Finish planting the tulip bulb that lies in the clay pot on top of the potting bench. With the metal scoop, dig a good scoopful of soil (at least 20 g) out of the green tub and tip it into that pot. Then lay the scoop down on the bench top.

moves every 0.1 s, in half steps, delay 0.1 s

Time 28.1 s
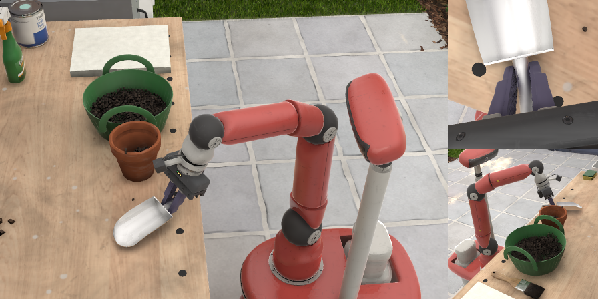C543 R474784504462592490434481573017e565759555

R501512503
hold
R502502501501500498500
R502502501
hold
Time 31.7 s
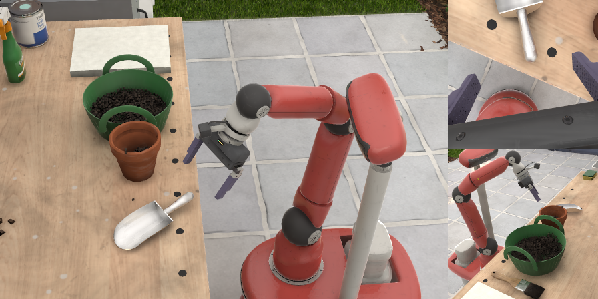C543 R493767512452586484436479574110e581762566

hold
hold
hold
hold
hold
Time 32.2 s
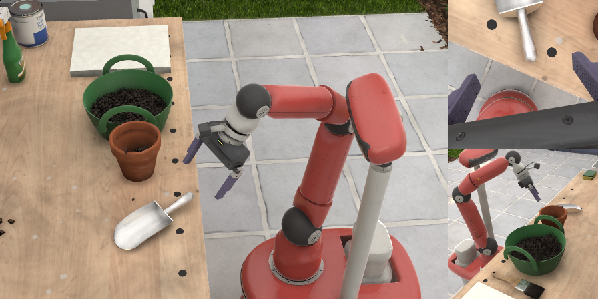C543 R493767512452586484436479574110e581762566

hold
hold
hold
hold
hold
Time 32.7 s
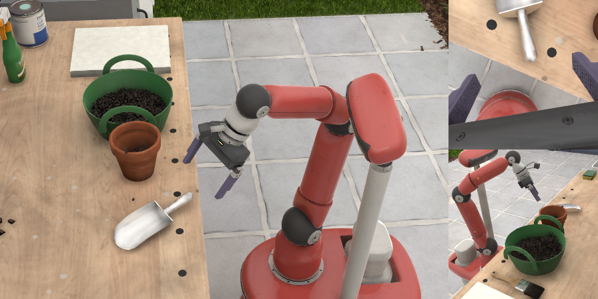C543 R493767512452586484436479574110e581762566

done
